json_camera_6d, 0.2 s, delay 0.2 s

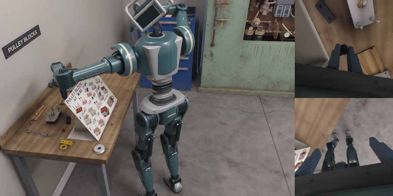R -54 -427 1884, 4 83 56, 81 -35 46, 110. L -525 -8 1681, 3 83 56, -79 -32 53, 16. Base. Camera 1042, -4 -83 -56
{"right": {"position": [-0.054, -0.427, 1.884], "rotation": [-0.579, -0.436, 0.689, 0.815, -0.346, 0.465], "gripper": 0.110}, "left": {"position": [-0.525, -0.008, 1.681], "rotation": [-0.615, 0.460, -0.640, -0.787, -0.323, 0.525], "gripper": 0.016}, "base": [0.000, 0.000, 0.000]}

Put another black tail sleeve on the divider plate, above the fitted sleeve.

{"right": {"position": [-0.054, -0.427, 1.883], "rotation": [-0.579, -0.437, 0.689, 0.815, -0.347, 0.465], "gripper": 0.110}, "left": {"position": [-0.583, 0.040, 1.616], "rotation": [-0.283, 0.543, -0.791, -0.959, -0.131, 0.253], "gripper": 0.009}, "base": [0.000, 0.000, 0.000]}
